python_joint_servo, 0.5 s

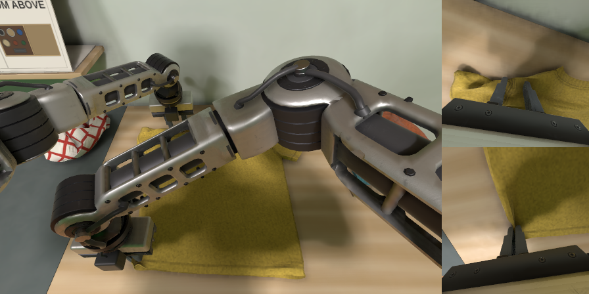R joints 85 -22 -111 87 -94 71 108, 245 168 814, 1 0 -100, 4 -100 0, 3. L joints 74 15 -84 51 -111 71 43, 617 131 819, 21 0 -98, 9 -100 2, 33. Torso joints 396. Base. Head 0 48. Camera 118 0 1268, 67 0 -74, 0 -100 0
right.servo_j([1.484, -0.381, -1.937, 1.512, -1.643, 1.235, 1.885])
right.gripper.move(0.003)
left.servo_j([1.290, 0.267, -1.474, 0.889, -1.929, 1.248, 0.749])
left.gripper.move(0.033)
torso.move(0.396)
base.move(0.000, 0.000, 0.000)
head.move(-0.001, 0.837)

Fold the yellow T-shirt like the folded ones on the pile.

right.servo_j([1.478, -0.381, -1.943, 1.509, -1.647, 1.229, 1.884])
right.gripper.move(0.004)
left.servo_j([1.298, 0.215, -1.457, 0.748, -1.903, 1.228, 0.655])
head.move(-0.002, 0.835)
